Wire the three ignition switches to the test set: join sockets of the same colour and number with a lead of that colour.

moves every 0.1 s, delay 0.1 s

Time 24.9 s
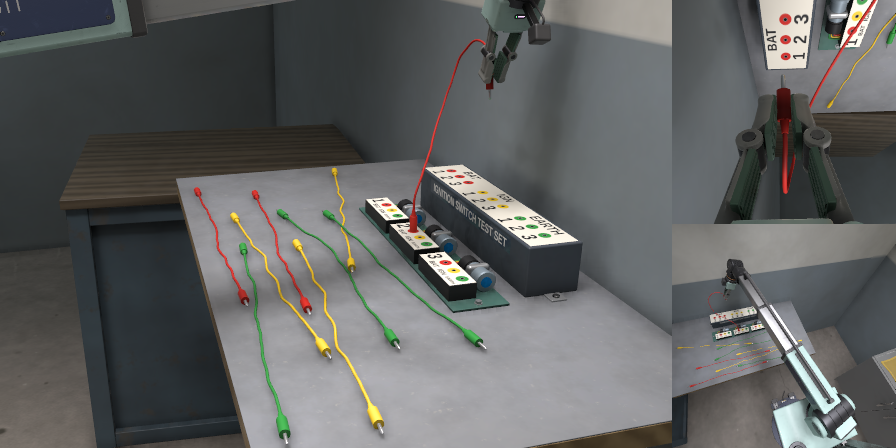C521 R557552555487590542404499473011e542500519

R490580529514502504500
R486571528
R484558528
R486542524
R490531517
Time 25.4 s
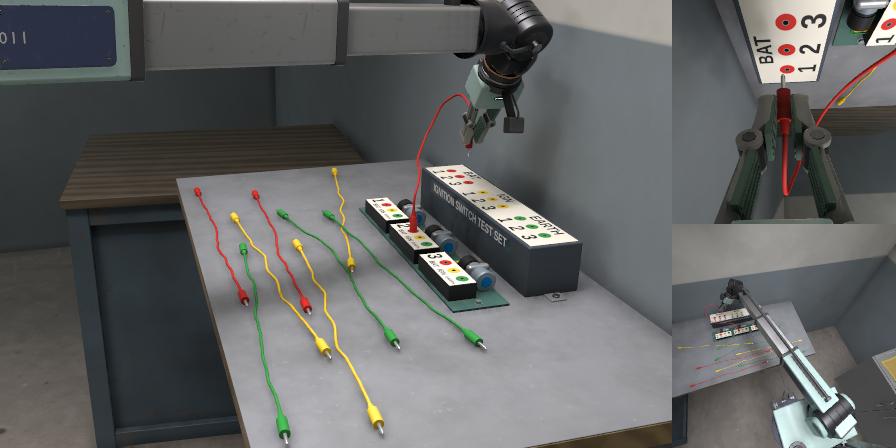C521 R553579567484582555403499474011e541529523

R495519508
hold
hold
hold
hold
R500504501
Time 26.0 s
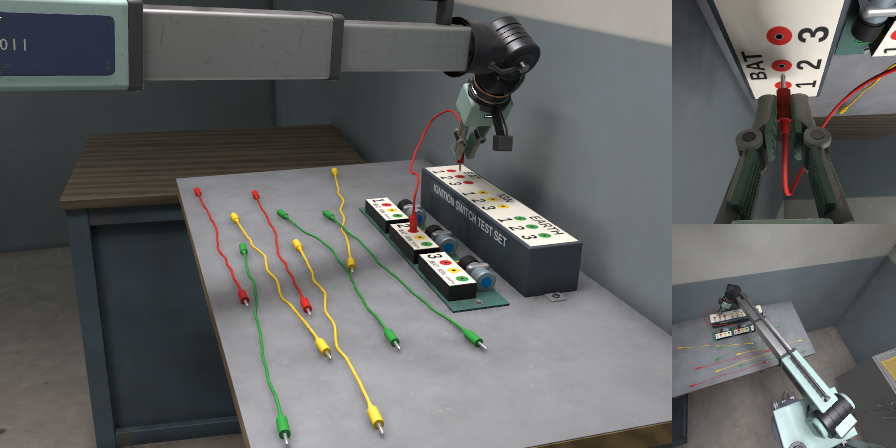C521 R551586570485582555403499475011e538537526

R501508502
R501509502
R501508501
R500507500
R500507500
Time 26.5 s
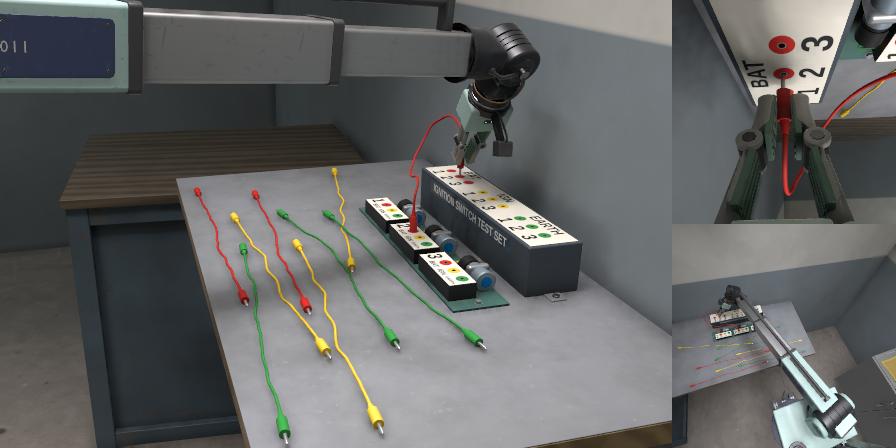C521 R551588571485582555403499474011e539539527

R500506500
hold
hold
R500509500
R500516501
R500521501500500500500
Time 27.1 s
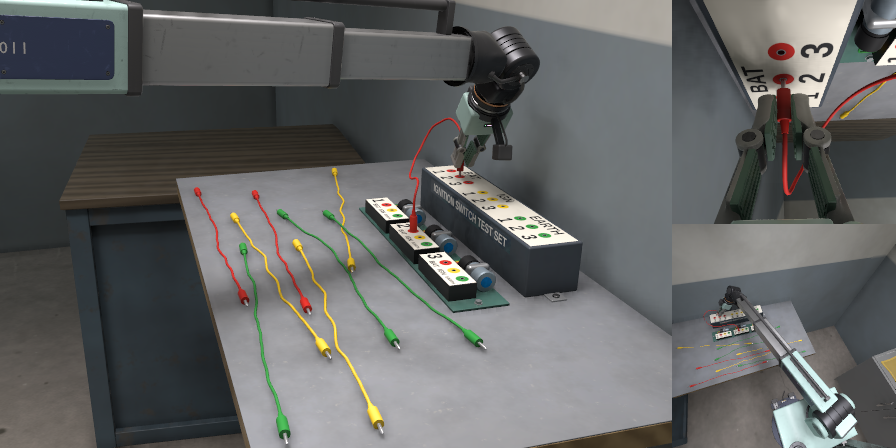C521 R551589571485582555403499474011e539540527

R500520501
R500520501
R500515501
R500509501
R500503501
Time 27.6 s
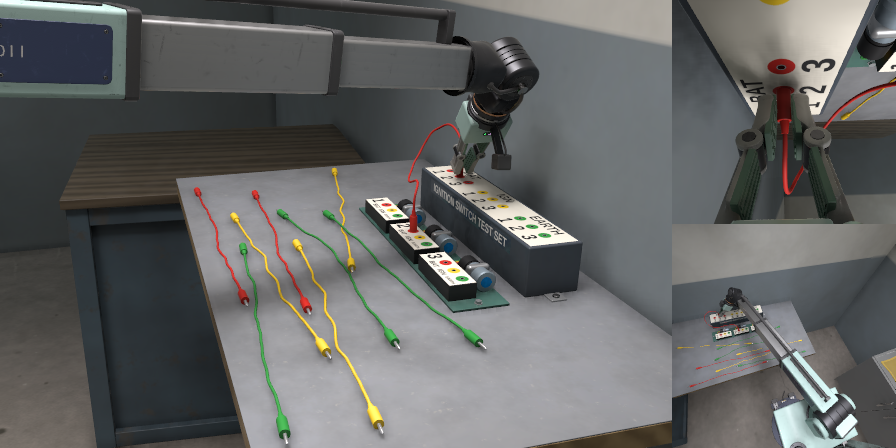C521 R551592571485581557403500475011e539544526

R500500501
R500499501
hold
hold
R500498501
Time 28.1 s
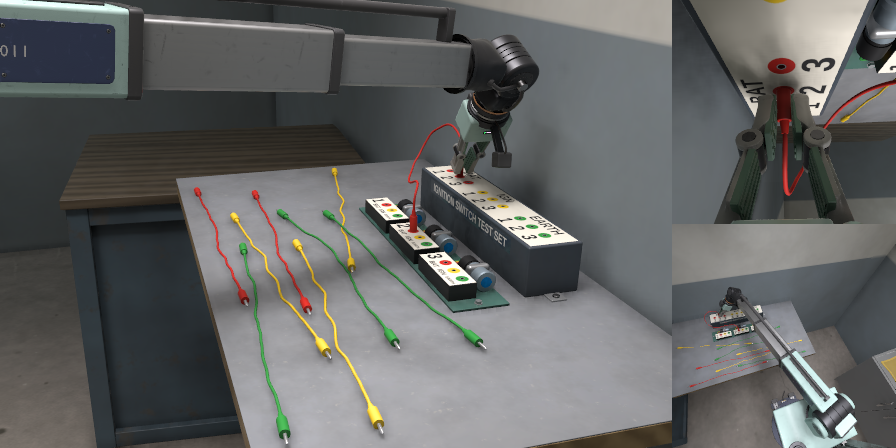C521 R551592571484582555403499474011e538542526

hold
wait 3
R500498501501500500510
R500499501501500500508
hold
R500498500
